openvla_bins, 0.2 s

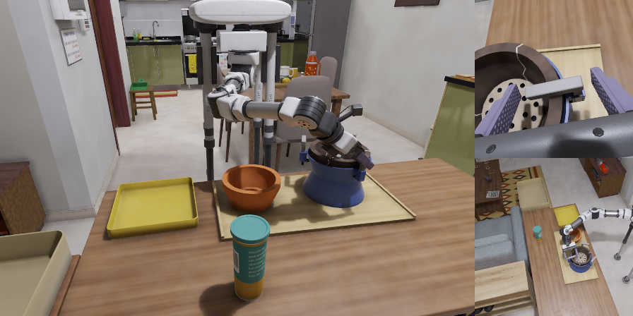R 338 -2 831, 72 49 49, 31 41 -86, 86. Camera 533, 0 -90 -44

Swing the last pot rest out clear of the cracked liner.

128 128 128 128 128 128 106
